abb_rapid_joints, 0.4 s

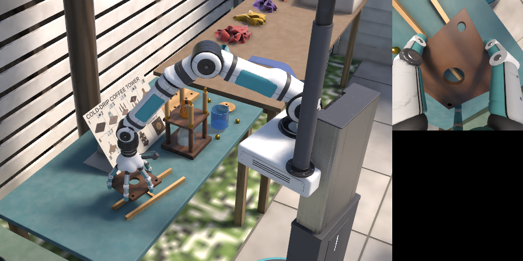R joints -38 59 83 0 38 -50, 538 375 115, 0 0 -100, 3 100 0, 158, tips 0 -94 144, 81 -26 147, 48 68 148, -48 68 148, -81 -26 147. Torso joints 846. Base. Camera -612 1318 1438, 53 -61 -59, -75 -66 0
MoveAbsJ [-38.0,58.9,82.8,0.3,37.9,-50.4], vmax, fine, tool0;
g_MoveTo 157.5;
Set_thumb [0.0,-93.9,144.1];
Set_index [80.8,-26.4,147.4];
Set_middle [47.5,67.8,148.2];
Set_ring [-47.9,68.5,147.6];
Set_little [-80.6,-26.4,147.4];
Set_torso [845.7];
Set_base [0.0,0.0,0.0];

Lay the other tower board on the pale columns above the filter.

MoveAbsJ [-32.4,47.0,91.4,-0.4,41.4,-57.2], vmax, fine, tool0;
g_MoveTo 142.9;
Set_thumb [0.0,-81.4,148.2];
Set_index [61.3,-20.5,151.9];
Set_middle [43.4,51.9,151.1];
Set_ring [-43.7,51.6,150.6];
Set_little [-62.0,-20.1,151.4];
Set_base [0.0,0.1,0.0];
